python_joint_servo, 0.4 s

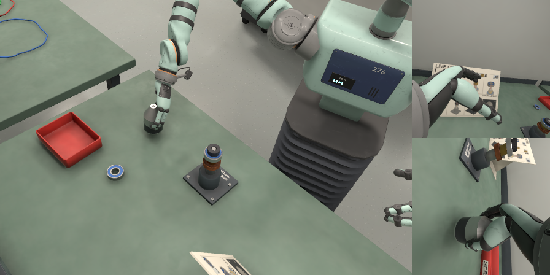R joints 58 121 -83 122 69 -11 1, 405 -491 62, 27 -36 -89, 80 59 0, 50, tips 15 7 105, 20 70 105, 6 70 105. L joints 70 52 -18 102 101 -76 90, 563 95 348, 0 -84 -55, -100 5 -8, 81, tips 13 10 103, 18 -89 104, 3 -89 105. Torso joints 223. Base. Camera 993 -79 806, -61 -25 -75, -46 88 8
right.servo_j([1.006, 2.110, -1.451, 2.127, 1.196, -0.187, 0.019])
right.gripper.move(0.050)
right.move_thumb(0.015, 0.007, 0.105)
right.move_index(0.020, 0.070, 0.105)
right.move_middle(0.006, 0.070, 0.105)
left.servo_j([1.218, 0.916, -0.314, 1.775, 1.756, -1.334, 1.576])
left.gripper.move(0.081)
left.move_thumb(0.013, 0.010, 0.103)
left.move_index(0.018, -0.089, 0.104)
left.move_middle(0.003, -0.089, 0.105)
torso.move(0.223)
base.move(0.000, 0.000, 0.000)

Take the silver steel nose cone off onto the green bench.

right.servo_j([0.991, 2.094, -1.446, 2.117, 1.215, -0.186, 0.003])
right.gripper.move(0.035)
right.move_thumb(0.017, 0.049, 0.092)
right.move_index(0.018, 0.047, 0.101)
right.move_middle(0.005, 0.049, 0.099)
left.servo_j([1.217, 0.916, -0.314, 1.776, 1.756, -1.334, 1.576])
